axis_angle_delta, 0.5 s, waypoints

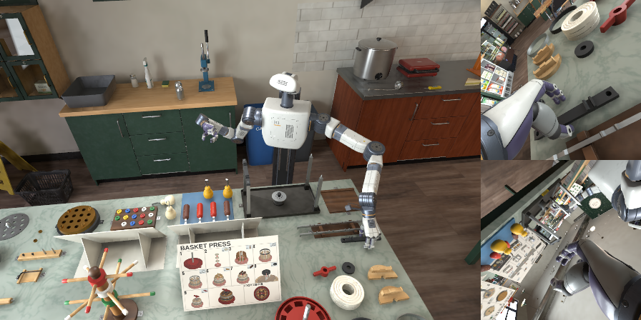R 249 -460 236, 100 2 0, -2 100 -2, 36, tips 15 21 124, 24 72 125, 6 72 125, -10 40 66, -21 39 59. L 650 497 15, 0 0 -100, -95 -33 0, 53, tips 15 -7 124, 24 -74 125, 7 -76 125, -10 -40 66, -21 -39 59. Base. Camera 1674 139 1274, -76 -21 -62, -24 97 -3

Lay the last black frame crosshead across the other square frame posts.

right position: 0.0 0.0 -0.1; rotation: -0.90 -0.39 -0.20 0.2; gripper: 3.7; thumb: 0.0 0.0 0.0; index: 0.0 0.0 0.0; middle: 0.0 0.1 0.0; ring: 0.0 0.0 0.0; little: 0.0 0.0 0.0
left position: -1.2 -0.4 -0.1; rotation: -0.38 -0.75 -0.54 0.2; gripper: 2.6; thumb: 0.0 -1.6 -0.1; index: -0.1 1.4 -0.1; middle: 0.0 1.5 -0.2; ring: 0.0 0.0 -0.2; little: 0.0 -0.1 -0.1
base: 0.0 0.0 0.0
